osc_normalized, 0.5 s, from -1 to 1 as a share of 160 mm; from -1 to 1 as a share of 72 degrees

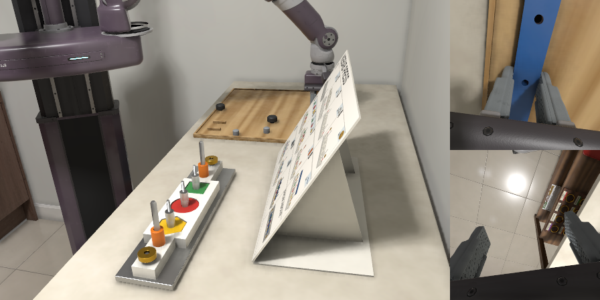R 331 -109 311, 0 0 -100, 0 100 0, 94. L 69 723 23, 0 0 -100, -45 -89 0, 30. Base. Camera 1166 206 465, -89 17 -42, 22 97 -6

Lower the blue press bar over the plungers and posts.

[-0.002, -0.002, 0.001, 0.000, 0.000, 0.000, -1.00, 0.093, -0.273, 0.301, 0.000, 0.000, 0.000, 1.00, 0.000, 0.000, 0.000]
